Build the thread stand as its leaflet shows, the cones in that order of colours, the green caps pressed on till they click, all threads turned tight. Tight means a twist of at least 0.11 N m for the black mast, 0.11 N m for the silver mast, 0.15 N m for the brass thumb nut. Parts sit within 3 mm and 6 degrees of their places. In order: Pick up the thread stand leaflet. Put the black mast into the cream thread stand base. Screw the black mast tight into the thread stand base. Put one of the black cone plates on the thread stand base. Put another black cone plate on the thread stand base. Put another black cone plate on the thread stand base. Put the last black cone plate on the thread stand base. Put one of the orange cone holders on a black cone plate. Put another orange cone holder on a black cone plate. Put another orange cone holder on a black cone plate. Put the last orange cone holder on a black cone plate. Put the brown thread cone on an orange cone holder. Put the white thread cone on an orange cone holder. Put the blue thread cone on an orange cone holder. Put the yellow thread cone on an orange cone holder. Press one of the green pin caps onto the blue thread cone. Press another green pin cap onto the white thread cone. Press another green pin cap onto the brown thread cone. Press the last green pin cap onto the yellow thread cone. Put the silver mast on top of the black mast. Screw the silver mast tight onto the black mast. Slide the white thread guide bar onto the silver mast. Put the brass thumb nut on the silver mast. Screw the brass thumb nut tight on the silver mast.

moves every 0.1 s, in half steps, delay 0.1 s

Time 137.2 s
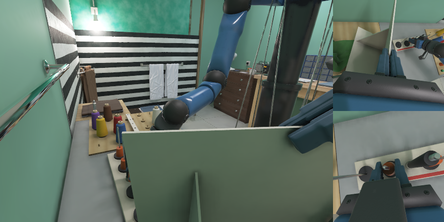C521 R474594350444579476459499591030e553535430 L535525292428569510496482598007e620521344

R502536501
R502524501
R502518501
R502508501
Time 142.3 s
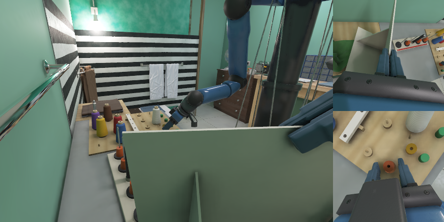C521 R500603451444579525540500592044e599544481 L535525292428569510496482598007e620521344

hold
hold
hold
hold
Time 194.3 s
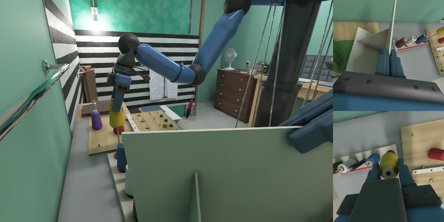C521 R452556397473595488459500591042e532530441 L535526292428569510496482598007e620521344

R499526502
R499540502
R502562501
R502578501
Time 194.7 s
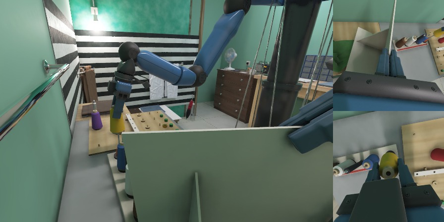C521 R452564397473596488459500591042e534531442 L535525292428569510496482598007e620521344

R502578501
R502570501
R502552501
R502534501
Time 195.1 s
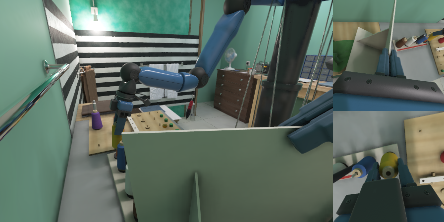C521 R452581397473596488459500591042e537533443 L535526292428569510496482598007e620521344

R502524501
R502522501
R502520501
R502516501
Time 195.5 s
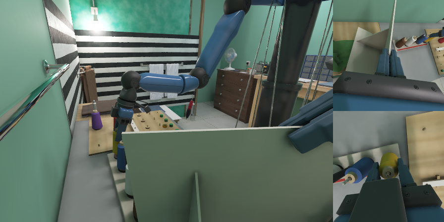C521 R452587397473596488459500591042e537534444 L535525292428569510496482598007e620521344

R500512500
R500506500
hold
hold
R502500501500500500516
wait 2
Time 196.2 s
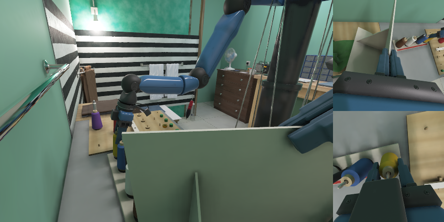C521 R452590397473595488459500591042e537534444 L535525292428569510496482598007e620521344

hold
hold
hold
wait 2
R511462506
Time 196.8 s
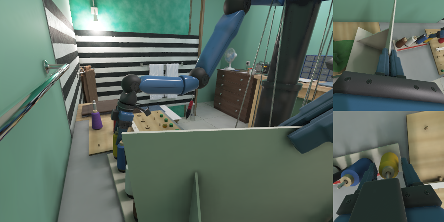C521 R452590397473596488459500591058e537534444 L535526292428569510496482598007e620521344

R524432515
R545446537501500498500
R559476561501500496500
R560500582502500494500
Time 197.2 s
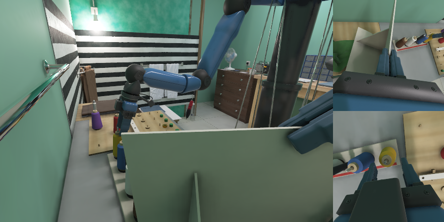C521 R457580401473596489459499591058e542537447 L535526292428569510496482598007e620521344

R554514595503500493500
R549520599505500491500
R546522599505500491500
R546522599505502491500
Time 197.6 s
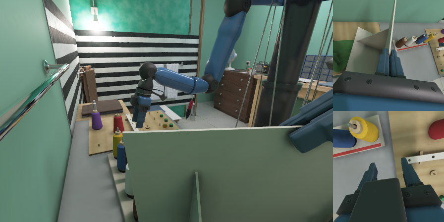C521 R469582420478597490459500591058e554543457 L535525292428569510496482598007e621521344

R546522599505502491500
R546522599505500491500
R546522599506500489500
R545522601505500491500
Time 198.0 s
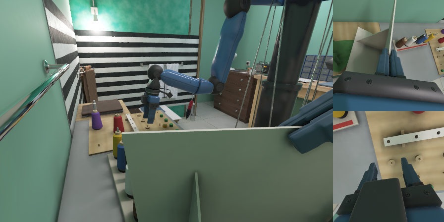C521 R479587442484599493459500591058e565546464 L535525292428569510496482598007e620521344

R545522601505500491500
R544520598505500491500
R544520598505500491500
R544520595505500491500
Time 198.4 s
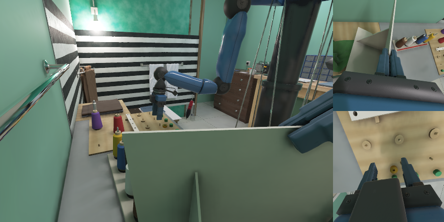C521 R489592464491600496459500591058e573547467 L535525292428569510496482598007e620521344

R541518590505500491500
R534516576506500492500
R526514560505502494500
R519510544
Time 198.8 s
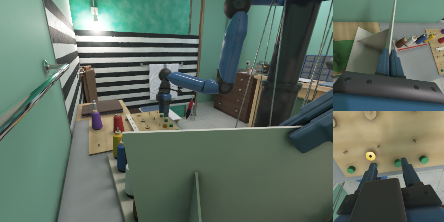C521 R498596483497600499459500591058e577547468 L535525292428569510496482598007e621521344

R514506530503500497500
R507502516
hold
hold
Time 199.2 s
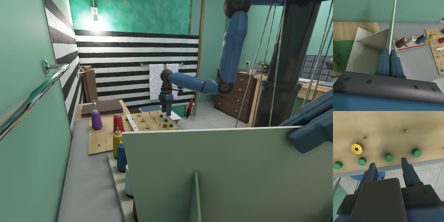C521 R501598490500600500459500591058e577547468 L535525292428569510496482598007e620521344

hold
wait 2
R498500499
hold
hold
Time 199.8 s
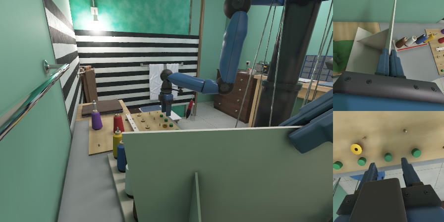C521 R501598490500600500459500591058e577547468 L535525292428569510496482598007e620521344

hold
R502524501500500500475
R502548501
R502550501
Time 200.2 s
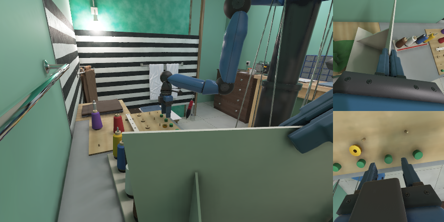C521 R501602490500600500459500591058e577547468 L535525292428569510496482598007e620521344

R502542501
R502524501
hold
hold
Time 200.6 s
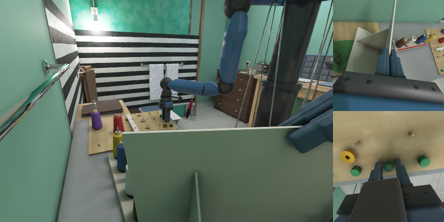C521 R501609490500600500459500591033e577547468 L535525292428569510496482598007e620521344

hold
hold
R500500500500500500467
hold
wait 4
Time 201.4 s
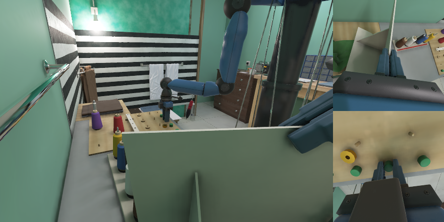C521 R501609490500600500459500591021e577547468 L535525292428569510496482598007e620521344

hold
hold
R500476503
R498454496
R490450468
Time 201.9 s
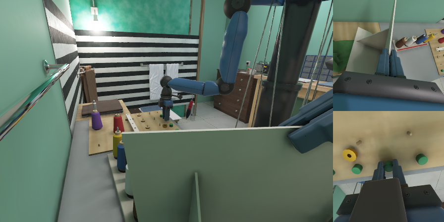C521 R501605490500600500459499591021e577547467 L535525292428569510496482598007e620521344

R478454438
R469458421
R467462414
R467464411
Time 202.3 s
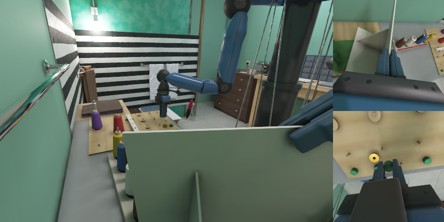C521 R495595476500600501459499591021e575547468 L536525292428569510496482598007e621521344

R468464412
R468462412
R467462411
R465464410
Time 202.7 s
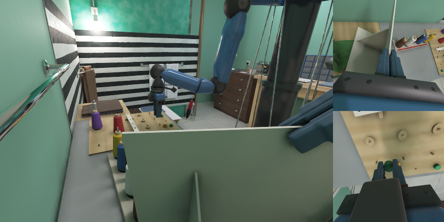C521 R488587456500600501459499591021e567546466 L535525292428569510496482598007e620521344

R467468411
R467470411
R465472410
R466474408
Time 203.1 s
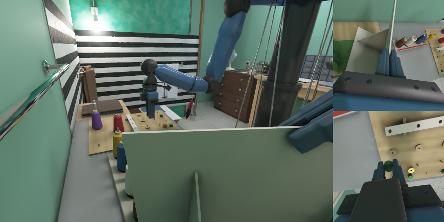C521 R481580436500600501459499591021e555544460 L535525292428569510496482598007e620521344

R466476408
R465480407
R465482407
R465484407
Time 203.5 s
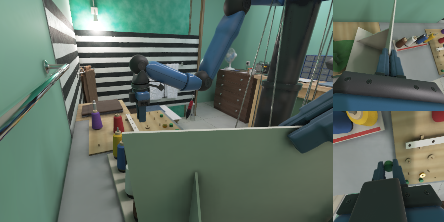C521 R473576415500600501459499591021e543538450 L535525292428569510496482598007e620521344

R466486408
R468486412
R470486419
R476488434
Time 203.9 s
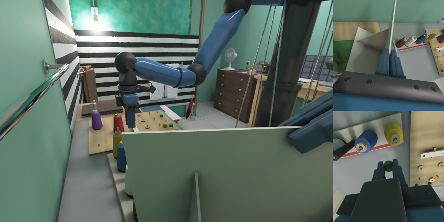C521 R465573394500600501459499591021e532529438 L535526292428569510496482598007e620521344

R480490448
R485492465
R490494477
R496498489
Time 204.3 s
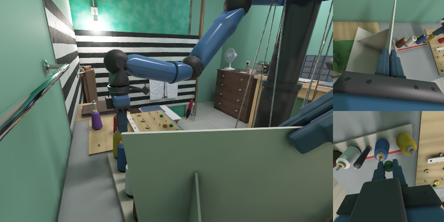C521 R461571384500600501459499591021e526521430 L535526292428569510496482598007e620521344

R500498497
hold
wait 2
R504502488
R508504478
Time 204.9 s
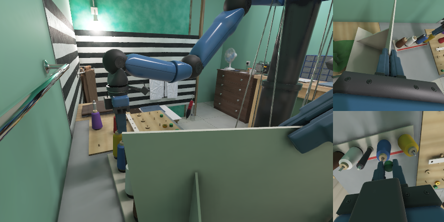C521 R461571383500600500459500591021e526520429 L535525292428569510496482598007e620521344

R507504482
R505504491
R503508497
R501514498
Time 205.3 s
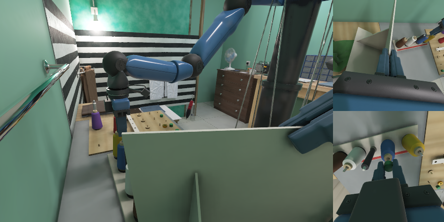C521 R462572379500600501459499591021e526519427 L535526292428569510496482598007e620521344

R500518500
R500518503
R500516503
R502516501
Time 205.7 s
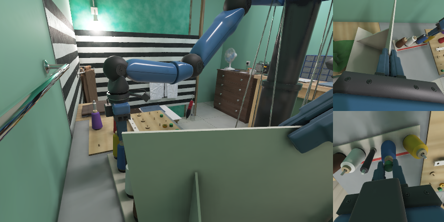C521 R462576379500600500459500591021e526519427 L535525292428569510496482598007e620521344

R500514500
R502516501
R500516503500500500500
hold
